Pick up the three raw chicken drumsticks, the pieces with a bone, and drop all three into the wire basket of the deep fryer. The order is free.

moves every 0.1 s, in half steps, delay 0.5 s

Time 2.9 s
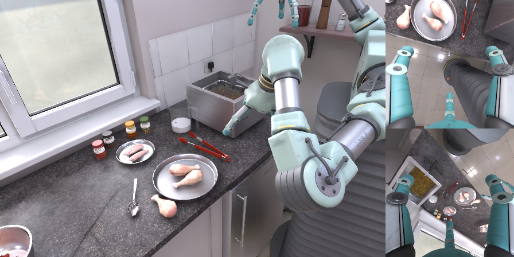C534 R568546476500600500450500413142t500418647i571541647m429541647e620510517 L537602409480593532504468595142t500582647i571459647m429459647e550589335

L433532539489510496500t500492500i491505500m509505500
L412542551486512496500t500494500i490506500m510506500
L399550556486514496500t500495500i490506500m510506500
L391556560486514496500t500494500i491505500m509505500
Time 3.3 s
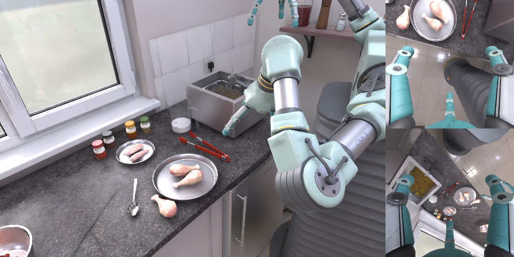C534 R568546476500600500450500413142t500418647i571541647m429541647e620510517 L537602409481593532505468595142t500580647i569460647m431460647e550589335

L391562560485514497500t500493500i496502500m504502500
L391566560485514497500t500492500i496502500m504502500
L393570559485514497500t500492500i496502500m504502500
L395576557486512496500t500499500i499500500m501500500
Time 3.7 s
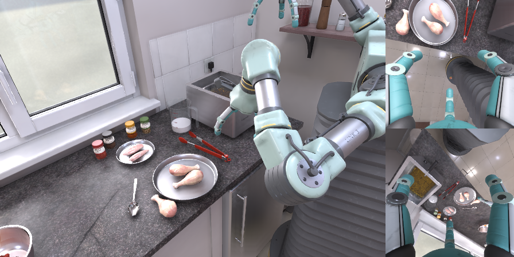C534 R568546476500600500450500413142t500418647i571541647m429541647e620510517 L527607415485595528509473596114t500566647i555468647m444468647e545590341

L399582556486512496500t500495500i488507499m512507499
L405588554487514497500t500500499i499501500m501501500e470506596
L410596550486514499500t500497500e474510604
L420604544486514499500t500498500i504498500m496498500
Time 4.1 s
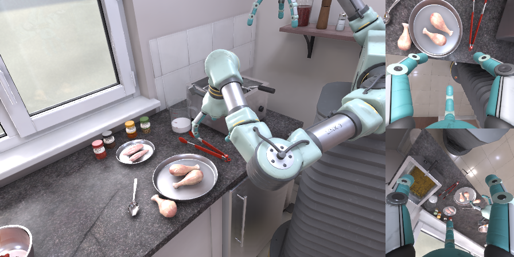C534 R568546476500600500450500413142t500418647i571541647m429541647e620510517 L509617424490597521516481597096t500558647i548472647m452472647e538591353

L431610538486514499500e483518606
L447610530486512496500
L462604523487512497500
L479586515489512499500
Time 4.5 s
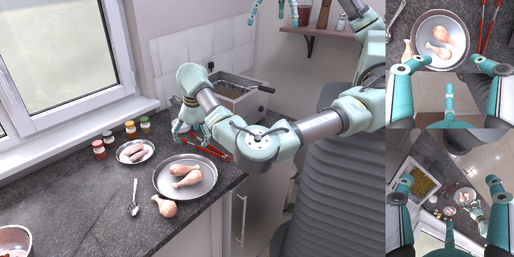C534 R568546476500600500450500413142t500418647i571541647m429541647e621510517 L492631433495599514522487597081t500553647i540477647m460477647e533593368

L492566509490510498500
L498540504
hold
hold
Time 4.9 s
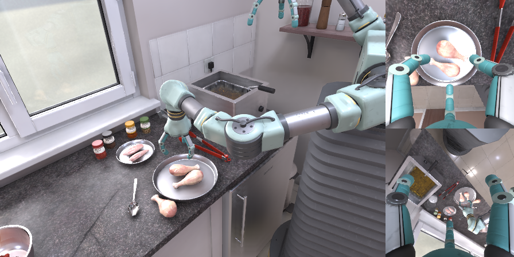C534 R568546476500600500450500413142t500418647i571541647m429541647e621510517 L480648439498600506529495595086t500551647i544475647m456475647e530595384

hold
hold
hold
hold
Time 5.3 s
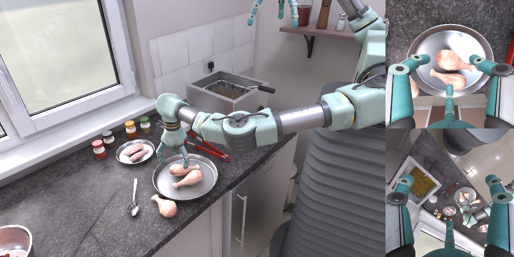C534 R568546476500600500450500413142t500418647i571541647m429541647e621510517 L477661441500600500535499594086t500551647i544474647m456474647e530599393

L506494501
L508492501
hold
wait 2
L503498500t500499500i499500500m501500500
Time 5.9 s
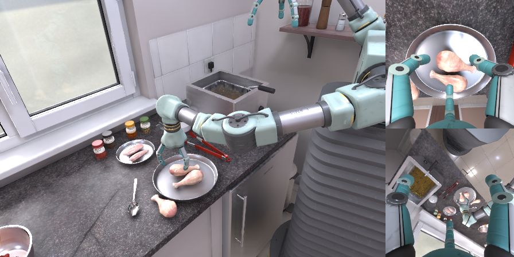C534 R568546476500600500450500413142t500418647i571541647m429541647e621510517 L477662441500600500535500594086t500551647i544474647m456474647e530599394

L500512500t500495500i496503500m504503500
L497528497
L496544495t500495500i496503500m504503500
L496550495t500495500i496502500m504502500
L497546497t500495500i495502500m505502500
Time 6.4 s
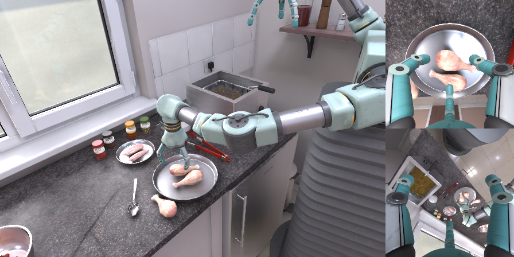C534 R568546476500600500450500413142t500418647i571541647m429541647e621510517 L477661441500600500535500594086t500551647i544474647m456474647e530599393

L502538499t500495500i495502500m505502500
Lt500495500i496503500m504503500
L504510499t500495500i496503500m504503500
Lt500494500i496503500m504503500
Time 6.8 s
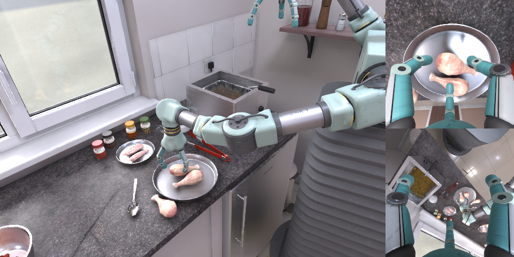C534 R568546476500600500450500413142t500418647i571541647m429541647e621510517 L476666440500600500535500594075t500545647i540477647m460477647e530601394

Lt500494500i495502500m505502500
Lt500494500i495502500m505502500
Lt500499500i495503500m501500500
Lt500496498i495503498m505504498
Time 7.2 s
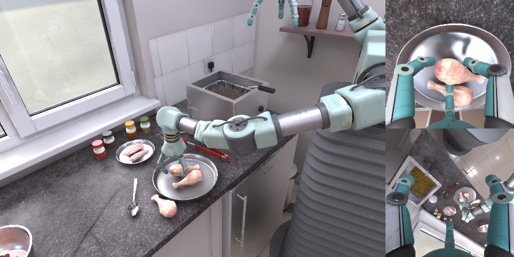C534 R568546476500600500450500413142t500418647i571541647m429541647e621510517 L476672440500600500535500594063t500539647i535480647m465480647e531604397

Lt500492497i490506496m511507496
Lt500487496i487508495m516509495
hold
Lm514508495
Lm513509496
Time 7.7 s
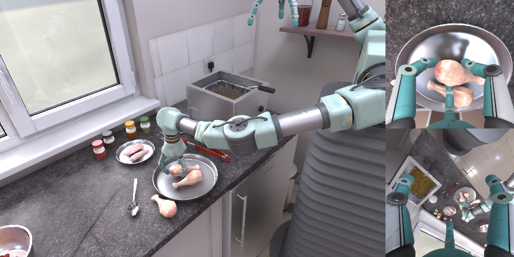C534 R568546476500600500450500413142t500418647i571541647m429541647e621510517 L475673440500600500535500594054t500534647i530482647m468481647e531604397

Lt500490497
hold
L504488499
L506474501
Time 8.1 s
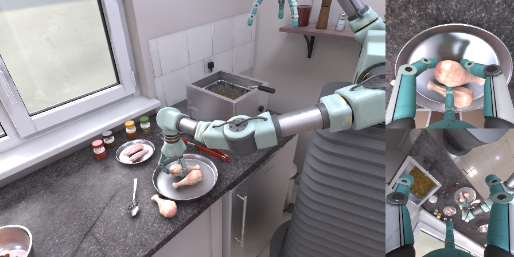C534 R568546476500600500450500413142t500418647i571541647m429541647e621510517 L475673440500600500535500594050t500532646i529484646m471482646e531604397

L507452502
L507426505
L509400511501500502500
L514376520504496502500
L520364530507494502500e489440496
L527360543508490501500e493440503
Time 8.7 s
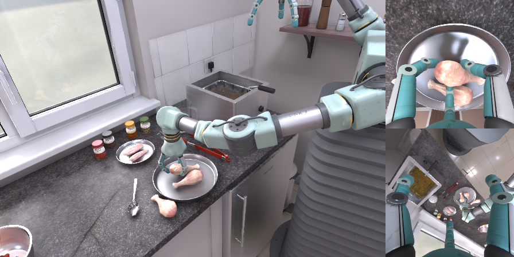C534 R568546476500600500450500413142t500418647i571541647m429541647e621510517 L476671440500600500535500594050t500532646i529484646m471483646e531604396

L534364558510488502500e494446515
L540372571511486504500
L545384584513486503500
L553398596513486503500
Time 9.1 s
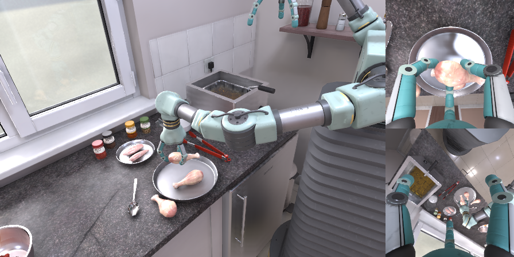C534 R568546476500600500450500413142t500418647i571541647m429541647e621510517 L476656442499600501534499594050t500532646i529484646m471483646e529597393

L556410607513488503500
L559424614514488504500e503466564
L563436622514488504500
L565448625514486504500m512510495
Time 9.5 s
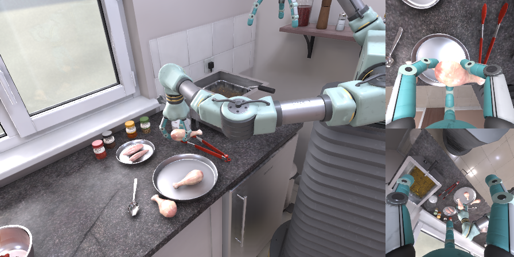C534 R568546476500600500450500413142t500418647i571541647m429541647e621510517 L481635451497600507528494596050t500532646i529484646m471483646e528588393

L568458628513486503500
L568466631513486503500
L569476632513486503500
L569484632514486504500
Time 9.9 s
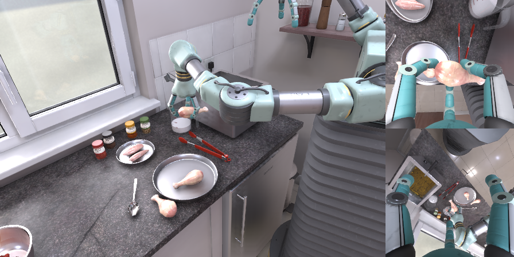C534 R568546476500600500450500413142t500418647i571541647m429541647e621510517 L489621469495599514521488597050t500532646i529484646m471483646e528581401

L569488632514486504500e534490596
L569494632514486504500e540492599
L569494632514488504500e546490604
L569496632513490503500
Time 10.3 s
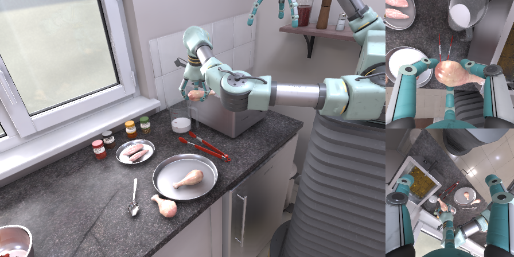C534 R568546476500600500450500413142t500418647i571541647m429541647e620510517 L499615489492598520514481597050t500532646i529484646m470484646e530578414

L569500632
L568508631
L563526619
L552546599501498502500
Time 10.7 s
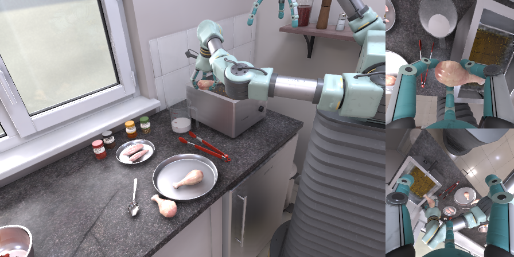C534 R568546476500600500450500413142t500418647i571541647m429541647e620510517 L509614511488596526507475596050t500532646i528484646m470484646e534577429

L538558569
L524558539
L513546516
hold
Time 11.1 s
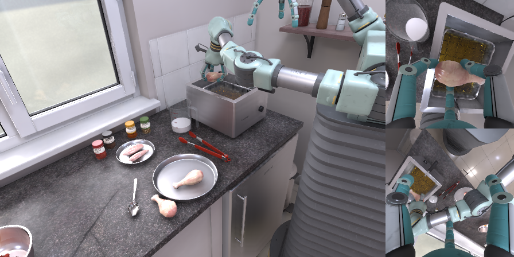C534 R568546476500600500450500413142t500418647i571541647m429541647e621510517 L519614533486595530503471596050t500532646i528484646m470484646e544575447

hold
Lm513508496
L505498496
hold
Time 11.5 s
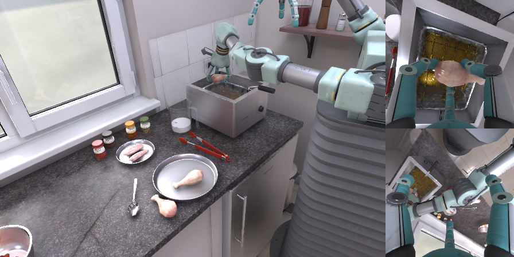C534 R568546477500600500450500413142t500418647i571541647m429541647e621510517 L525623545486595529503471596050t500532646i528484646m470484646e556577461

hold
hold
L502496493
L502496490
hold
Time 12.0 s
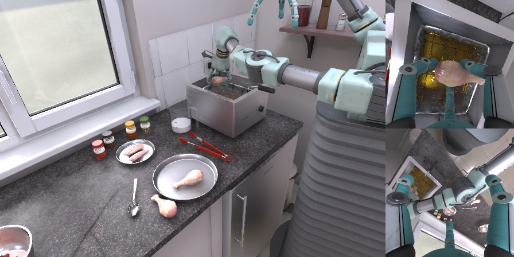C534 R568546476500600500450500413142t500418647i571541647m429541647e621510517 L525626545486594530503470595050t500532646i528484646m470483646e557580461

hold
hold
hold
L503496495t500493498i493505498m509506497
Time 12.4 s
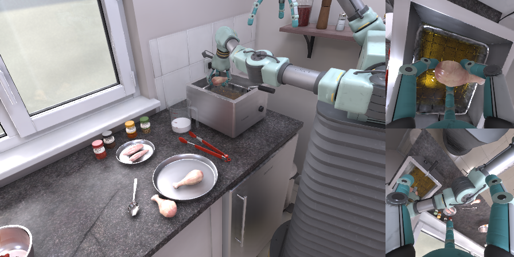C534 R568546477500600500450500413142t500418647i571541647m429541647e621510517 L525626545486594530503470595050t500532646i528484646m470483646e557580461

L503490495t500498500i498501500m502501500
L501478489t500501500i501499500m499500500
L499464480t500502500i502499500m498499500
L492454452t500503500i503499500m498499500
L484452423t500506500i504498500m496498500
L474462389t500514500i511493500m489494500
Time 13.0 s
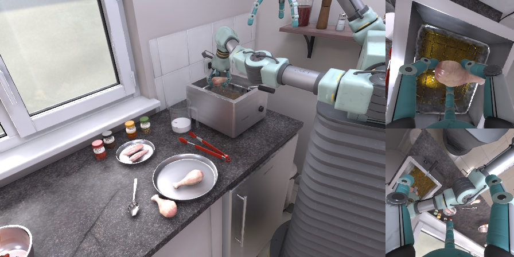C534 R568546477500600500450500413142t500418647i571541647m429541647e621510517 L525626545486594530503470595050t500532646i529484646m470483646e556580460

L468476369t500518500i515491500m485491500
L465488356499496498500
L464494354496488495500m494496500
L465496353494480492500i503498500
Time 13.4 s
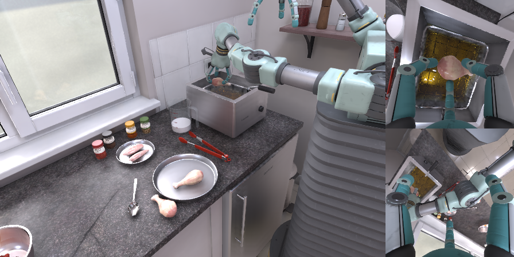C534 R568546477500600500450500413142t500418647i571541647m429541647e621510517 L524621541485594530503470595057t500536647i531482646m467482647e553578458

L465498356492474491500
L466500357491470489500
L466502357491468489500
L465504356488468489500
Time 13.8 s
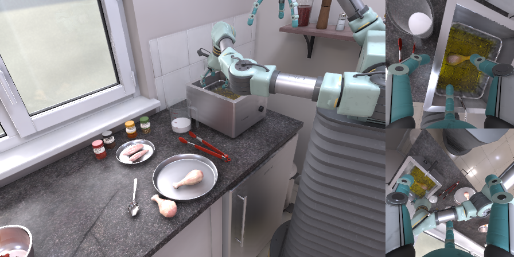C534 R568546476500600500450500413142t500418647i571541647m429541647e621510517 L519617521485594530502470595090t500553647i545474646m454473647e539579439

L464506357490468490500e485506396
L465512358491466489500
L466518360491466489500
L466526360490466488500
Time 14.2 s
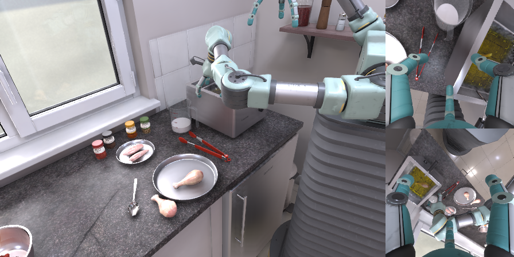C534 R568546476500600500450500413142t500418647i571541647m429541647e621510517 L513617498486596525487474596093t500554647i547473646m453473647e531579418

L466534363488468489500
L467546367490468490500
L469556373490468490500
L470572380491466489500
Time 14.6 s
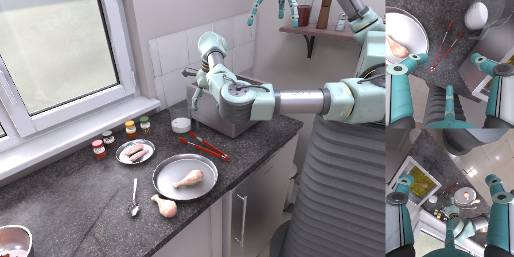C534 R568546476500600500450500413142t500418647i571541647m429541647e621510517 L506619474487598517468479593093t500554647i547473646m453473647e528580400

L472586389491466489500
L476602404491466489500e516556453
L480614421490468490500e518564468
L487616443491472492500
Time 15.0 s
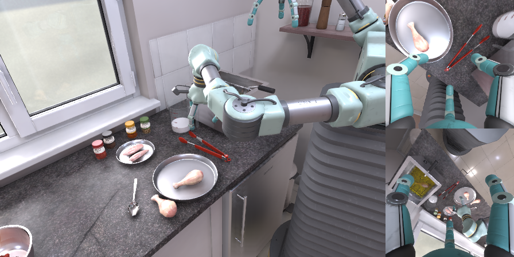C534 R568546476500600500450500413142t500418647i571541647m429541647e621510516 L501625452491599510451487586093t500554647i547473646m453473647e528582383

L493612462492478494500
L498592478495486497500
L500568490
L502540496
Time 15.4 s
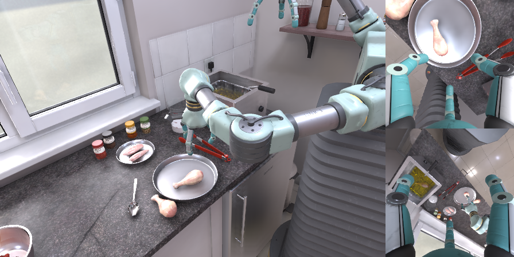C534 R568546476500600500450500413142t500418647i571541647m429541647e621510517 L496640435496600504435494576093t500554647i547473646m453473647e531588371

hold
hold
hold
L504498502
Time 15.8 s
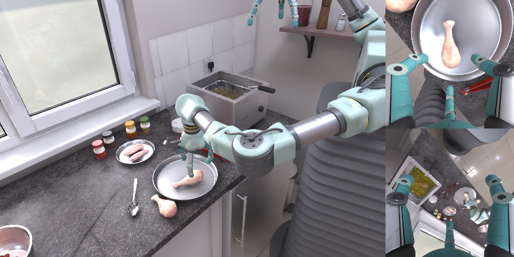C534 R568546476500600500450500413142t500418647i571541647m429541647e621510517 L494658428500600500426500567093t500554647i547473646m453473647e533598369

hold
hold
hold
L504496505
